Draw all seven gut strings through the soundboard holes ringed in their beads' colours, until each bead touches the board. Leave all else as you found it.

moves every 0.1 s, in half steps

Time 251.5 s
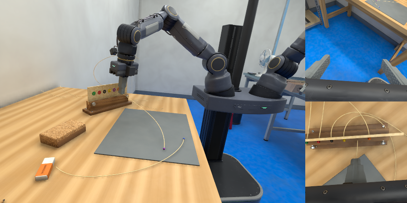C518 R472550425487599508562502578000e517466484 L662536404431561461445490583110e716439474

R500500500507490510500
R499500503507490510500
R499500503506490508500
R501500502505492506500
R501500502504496505500
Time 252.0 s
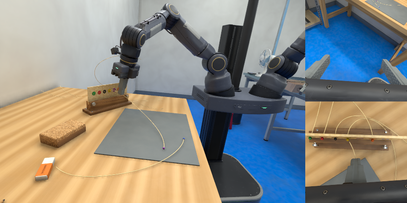C518 R471551425478597512554501584000e518465482 L662536404431561461445490583110e716439474

R501498502501498502500
hold
hold
R505500506497506497500
R509500509495512494500
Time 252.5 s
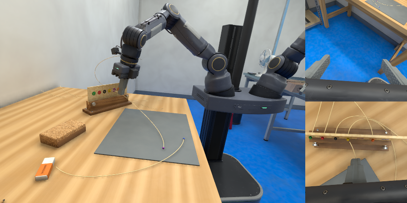C518 R471551425479597512555502583000e518465483 L662536404431561461445490583110e716439474

R509498511494514492500
R509498509492514493500e496504515
R507498510492514493500
R507500510494512492500
hold
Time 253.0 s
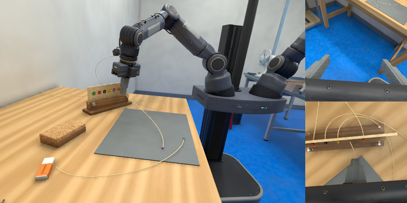C518 R473551427487599508565502576000e518465486 L662536405431561461445490583110e716439474

R503498503
hold
hold
R498496505
R496494506
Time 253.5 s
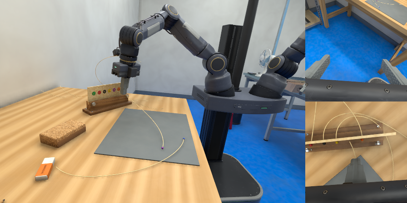C518 R473551428488599508566502575000e518465486 L662536404431561461445490583110e716439474

R494496507
R494496505
R494498505
R495498504
hold
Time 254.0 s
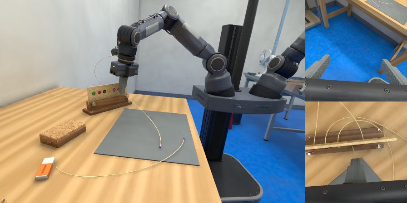C518 R471551429488599508566502575000e517466486 L662536404431561461445490583110e716439474

hold
hold
hold
R488496508
R478494514
